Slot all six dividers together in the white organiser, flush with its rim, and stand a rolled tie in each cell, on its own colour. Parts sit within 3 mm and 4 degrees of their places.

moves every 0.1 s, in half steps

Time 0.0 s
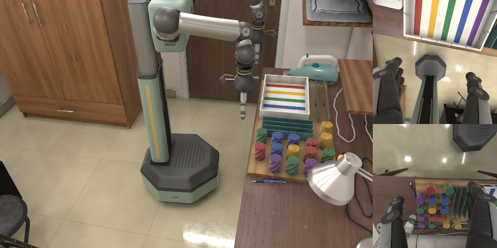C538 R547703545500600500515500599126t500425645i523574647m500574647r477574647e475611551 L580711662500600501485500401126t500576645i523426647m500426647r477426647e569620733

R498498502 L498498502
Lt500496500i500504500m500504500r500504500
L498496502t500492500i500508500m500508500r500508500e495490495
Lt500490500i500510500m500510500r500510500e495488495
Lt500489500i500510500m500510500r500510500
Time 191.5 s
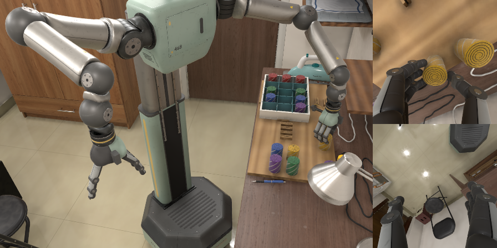C538 R440669415500600500577500564126t500425645i523574647m500574647r477574647e391577468 L641755544501600500582500558049t500534645i523477647m500468647r477476647e615636598

Li500506500r500505500
Li500506500r500505500
Li500506500r500505500
Lt500499500i500501500r500501500
Lt500491499i500503499m500504500r500502499
Lt500485497i500505498m500507499r500505498
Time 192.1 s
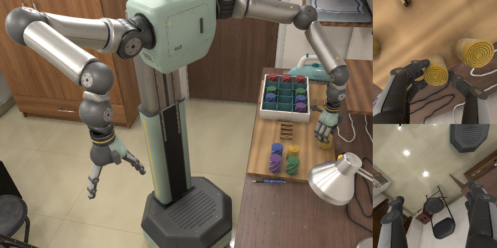C538 R440669415500600500577500564126t500425645i523574647m500574647r477574647e391577468 L641755544501600500582500558047t500534645i523481647m500469647r477480647e615636597

Lt500481495i500508496m500509498r500508497
L498496502
L498480502i500510496m500508498r500510497
L500458502i500510497
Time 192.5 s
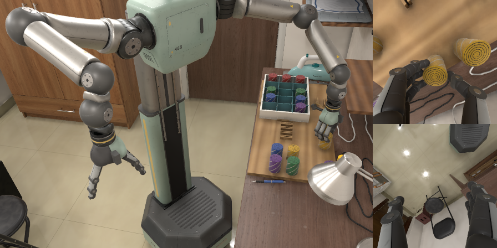C538 R440669415500600500577500564126t500425645i523574647m500574647r477574647e391577468 L641752545501600500582500558044t500532645i523481646m500470646r477480647e615635598

L498428502
L499406504e510450525
L498406527500504500500e507446543
L498424551500508502500
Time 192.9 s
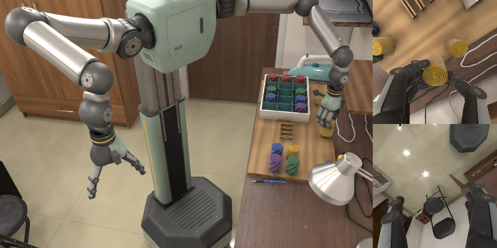C538 R440669415500600500577500564126t500425645i523574647m500574647r477574647e391576468 L640734548501600500583499556044t500532645i523481646m500470646r477480647e617625606

L499452579500510502500
L500482599500512500500
L502496609500514500500
L501498605500514500500
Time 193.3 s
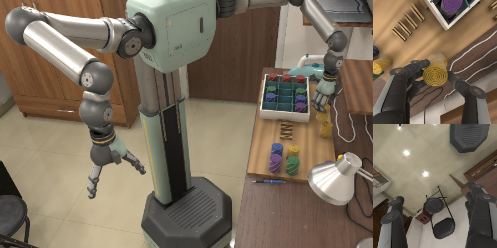C538 R440669416500600500577500564126t500425645i523574647m500574647r477574647e391576468 L641730569501600499588500548044t500532645i523481646m500470646r477480647e614621626

L499500606500514500500
L497500608500516500500
L499498608500514500500
L499498608500514500500
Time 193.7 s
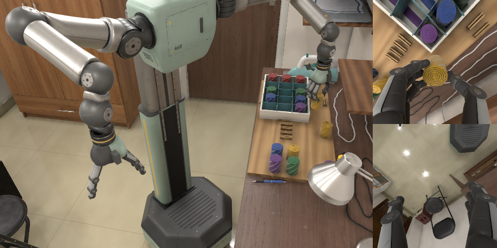C538 R440669416500600500577500564126t500425645i523574647m500574647r477574647e391576468 L641730592501600499592500538044t500532645i523481646m500470646r477480647e607620644

L497500608500514502500
L499500608502514500500
L501498605502514500500
L499498608500514500500e454498554
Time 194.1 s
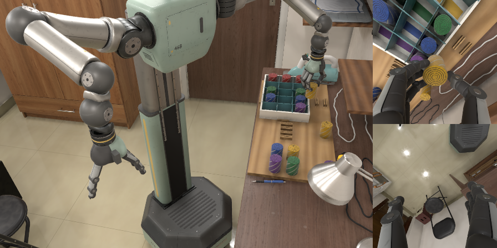C538 R440669416500600500577500564126t500425645i523574647m500574647r477574647e391576468 L641730615500600500596500528044t500532645i523481646m500470646r477480647e598619659

L497498606500514500500e455502550
L497498606500514500500
L499498606500514500500
L499502606502514500500
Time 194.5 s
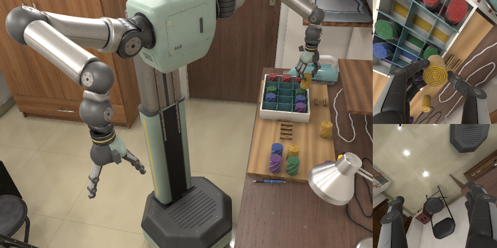C538 R440668416500600500577500564126t500425645i523574647m500574647r477574647e391576468 L641730639500600499599500517044t500532645i523481646m500470646r477480647e588618669

L500514601502514498500
L498530587500514498500e486502512
L497538557500508500500
L500538526
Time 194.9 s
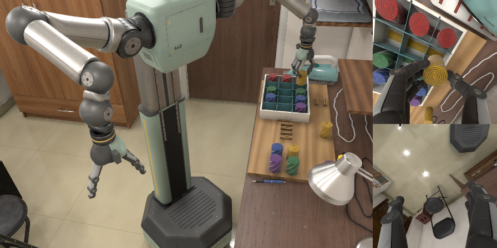C538 R440668416500600499577500564126t500425645i523574647m500574647r477574647e391576468 L641737654500600499600500509044t500532645i523481646m500470646r477480647e585618672

L499522508
hold
L496498501
hold
